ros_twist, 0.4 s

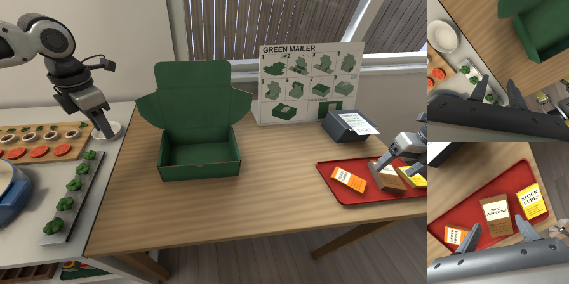R 349 -575 53, 0 0 -100, -33 -94 0, 74. L 481 230 180, 0 0 -100, -72 -69 0, 40. Base. Head -7 46. Camera 120 -10 473, 69 -8 -72, -12 -99 0

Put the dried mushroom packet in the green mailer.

right_twist: {linear: {x: 0.003, y: -0.003, z: -0.012}, angular: {x: 0.00, y: 0.00, z: 0.00}}
right_gripper: {position: 0.074}
left_twist: {linear: {x: 0.000, y: 0.000, z: 0.000}, angular: {x: 0.00, y: 0.00, z: 0.00}}
left_gripper: {position: 0.041}
cmd_vel: {linear: {x: 0.000, y: 0.000}, angular: {z: 0.000}}
head: {pan: 0.00, tilt: 0.00}
